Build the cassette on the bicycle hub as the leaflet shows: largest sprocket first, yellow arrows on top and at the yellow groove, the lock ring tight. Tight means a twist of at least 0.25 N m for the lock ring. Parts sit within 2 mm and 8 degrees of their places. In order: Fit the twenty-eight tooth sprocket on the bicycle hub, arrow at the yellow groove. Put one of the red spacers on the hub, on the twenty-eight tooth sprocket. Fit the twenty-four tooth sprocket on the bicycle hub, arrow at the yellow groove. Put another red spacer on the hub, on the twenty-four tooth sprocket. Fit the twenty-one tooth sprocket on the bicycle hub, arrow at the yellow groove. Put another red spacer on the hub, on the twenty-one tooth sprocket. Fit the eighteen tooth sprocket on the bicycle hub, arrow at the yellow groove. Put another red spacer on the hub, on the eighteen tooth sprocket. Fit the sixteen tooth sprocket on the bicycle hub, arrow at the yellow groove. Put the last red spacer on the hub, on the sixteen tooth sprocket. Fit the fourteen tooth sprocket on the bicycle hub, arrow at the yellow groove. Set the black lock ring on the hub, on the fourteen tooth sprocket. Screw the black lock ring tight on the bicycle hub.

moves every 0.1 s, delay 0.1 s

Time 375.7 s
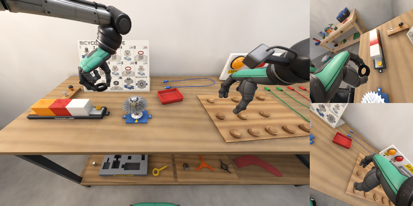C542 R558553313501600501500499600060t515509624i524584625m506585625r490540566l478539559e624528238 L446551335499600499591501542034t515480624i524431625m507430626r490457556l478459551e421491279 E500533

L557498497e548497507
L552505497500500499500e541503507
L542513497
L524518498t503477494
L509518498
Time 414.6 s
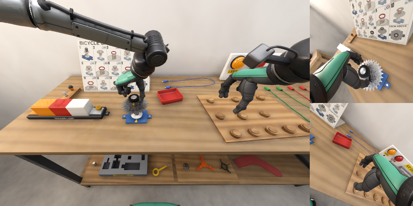C542 R558553313501600501500499600060t515509624i524584625m506585625r490540566l478539559e624528238 L475564334499600501592501462061t515491624i523415625m506415626r490460566l478461559e428492282 E500533

L500499500500452500500
L500500500499460500500
L500500500499469500500e513510506
L500500500500483500500
hold
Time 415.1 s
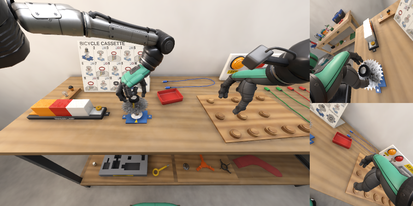C542 R558553313500600501500499600060t515509624i524584625m506585625r490540566l478539559e624528238 L475564334499600499593501537061t515491624i523415625m506415626r490460566l478461559e440499288 E500533

L500499499500499500500
hold
hold
Lt500497500i500503500m500503500
L500500500t500495500i500505500m500505500
Lt500495500i500505500m500505500
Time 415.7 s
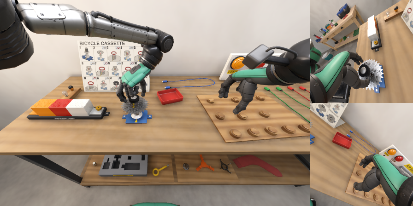C542 R558553313500600501500499600060t515509624i524584625m506585625r490540566l478539559e624528238 L475564334499600499590501543060t515491624i523415625m506416626r490460566l478461559e440499288 E500533

Lt500495500i500505500m500505500
Lt500496500i500505500m500505500
Lt500496500i500505500m500505500
Lt500496500i500505500m500505500
Lt500496500i500505500m500505500
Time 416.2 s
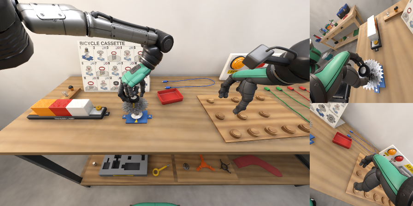C542 R558553313500600501500499600060t515509624i524584625m506585625r490540566l478539559e624528238 L475564334499600499590501543045t515484624i523424625m506424626r490460566l478461559e440499288 E500533

Lt500496500i500505500m500501500
Lt500496500i500499500
Lt500496500i500499500
Lt500495499i500504499m500505498
Lt501480495i499513498m500513496r500500498l501500498
